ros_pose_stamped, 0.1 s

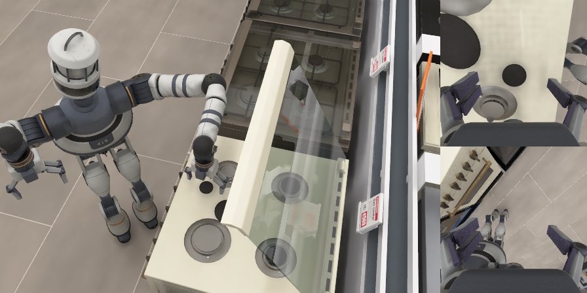R 345 -220 272, 0 0 -100, 0 -100 0, 120. L 445 264 30, 0 0 -100, -79 -62 0, 120. Camera 1131 -53 1303, -51 28 -81, 49 87 -1
right_pose: {position: {x: 0.3446, y: -0.2201, z: 0.2725}, orientation: {x: -1.000, y: 0.000, z: -0.001, w: 0.000}}
right_gripper: {position: 0.1200}
left_pose: {position: {x: 0.4447, y: 0.2643, z: 0.0301}, orientation: {x: -0.900, y: 0.437, z: 0.000, w: 0.002}}
left_gripper: {position: 0.1200}

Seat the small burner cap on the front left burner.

right_pose: {position: {x: 0.3445, y: -0.2202, z: 0.2720}, orientation: {x: -1.000, y: 0.000, z: 0.000, w: 0.000}}
left_pose: {position: {x: 0.4446, y: 0.2641, z: 0.0193}, orientation: {x: -0.900, y: 0.437, z: -0.001, w: 0.003}}
